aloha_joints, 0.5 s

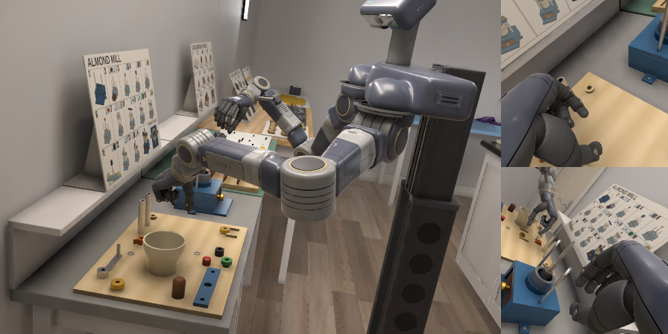R joints 58 48 -28 84 98 -102 -58, 471 -282 216, 22 48 -85, 31 79 53, 20, tips 15 30 124, 21 64 125, 4 64 125, -12 65 122, -28 67 109. L joints 57 79 -94 92 96 -48 6, 512 142 101, -18 -32 -93, -87 49 0, 21, tips 15 -22 125, 15 -72 125, 6 -43 74, -10 -40 66, -21 -39 60. Torso joints 589. Base. Camera 272 1210 549, 7 -95 -29, -99 -11 13
[0.996, 1.377, -1.638, 1.609, 1.682, -0.833, 0.113, 0.22, 0.015, -0.022, 0.125, 0.015, -0.072, 0.125, 0.006, -0.043, 0.074, -0.010, -0.040, 0.066, -0.021, -0.039, 0.060, 1.012, 0.833, -0.487, 1.468, 1.709, -1.786, -1.016, 0.20, 0.015, 0.030, 0.124, 0.021, 0.064, 0.125, 0.004, 0.064, 0.125, -0.012, 0.065, 0.122, -0.028, 0.067, 0.109, 0.589, 0.000, 0.000, 0.000]

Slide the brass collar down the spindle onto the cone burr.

[1.125, 1.278, -1.638, 1.500, 1.787, -0.898, -0.205, 0.22, 0.014, -0.021, 0.125, 0.015, -0.072, 0.126, 0.006, -0.043, 0.074, -0.010, -0.040, 0.066, -0.021, -0.039, 0.060, 1.011, 0.837, -0.486, 1.467, 1.710, -1.787, -1.013, 0.21, 0.015, 0.029, 0.124, 0.021, 0.064, 0.125, 0.004, 0.065, 0.125, -0.012, 0.065, 0.122, -0.028, 0.067, 0.109, 0.588, 0.000, 0.000, 0.000]
